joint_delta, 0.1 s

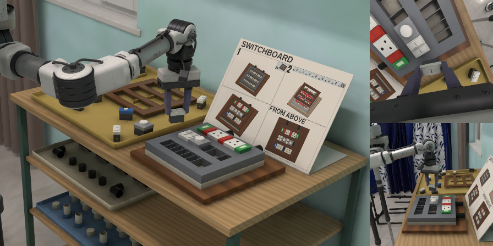R joints 94 89 -81 102 91 -100 -57, 605 -344 137, 0 1 -100, -91 42 1, 43. Torso joints 643. Base. Camera -545 -1455 818, 66 62 -41, 70 -71 5

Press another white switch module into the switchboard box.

R501501500415487503333490 B500500500
